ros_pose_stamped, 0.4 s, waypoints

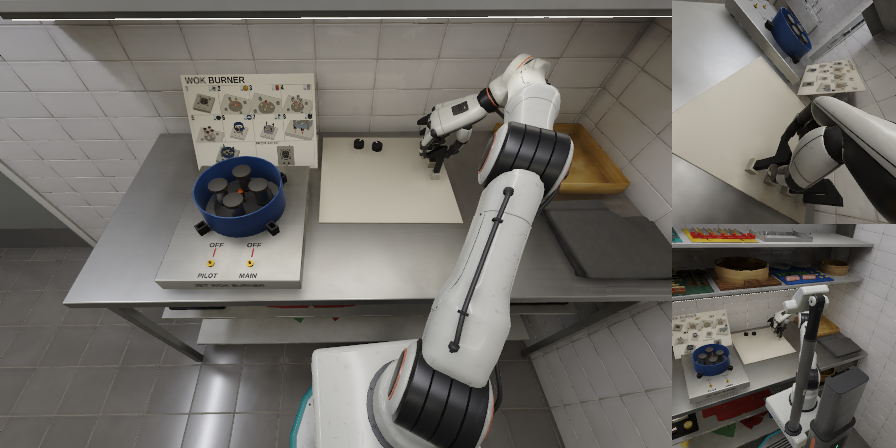R 717 -237 112, 20 -2 -98, 9 100 0, 30, tips 22 30 177, 22 102 178, 9 61 94, -14 57 84, -30 58 76. Base. Camera 17 148 711, 60 -6 -80, -10 -100 0
pose: {position: {x: 0.7174, y: -0.2374, z: 0.1124}, orientation: {x: 0.047, y: 0.994, z: -0.003, w: 0.103}}
gripper: {position: 0.0300}
thumb: {thumb_x: 0.0215, thumb_y: 0.0303, thumb_z: 0.1766}
index: {index_x: 0.0217, index_y: 0.1018, index_z: 0.1781}
middle: {middle_x: 0.0089, middle_y: 0.0613, middle_z: 0.0944}
ring: {ring_x: -0.0136, ring_y: 0.0573, ring_z: 0.0845}
little: {little_x: -0.0303, little_y: 0.0575, little_z: 0.0760}
base: {forward: 0.0000, left: 0.0000, turn_left: 0.000}

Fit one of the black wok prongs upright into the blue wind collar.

pose: {position: {x: 0.7168, y: -0.2373, z: 0.1463}, orientation: {x: 0.047, y: 0.994, z: -0.003, w: 0.103}}
gripper: {position: 0.0151}
thumb: {thumb_x: 0.0223, thumb_y: 0.0475, thumb_z: 0.1729}
index: {index_x: 0.0236, index_y: 0.0847, index_z: 0.1748}
middle: {middle_x: 0.0089, middle_y: 0.0636, middle_z: 0.0897}
ring: {ring_x: -0.0148, ring_y: 0.0598, ring_z: 0.0799}
little: {little_x: -0.0305, little_y: 0.0591, little_z: 0.0720}
base: {forward: 0.0001, left: 0.0002, turn_left: 0.000}
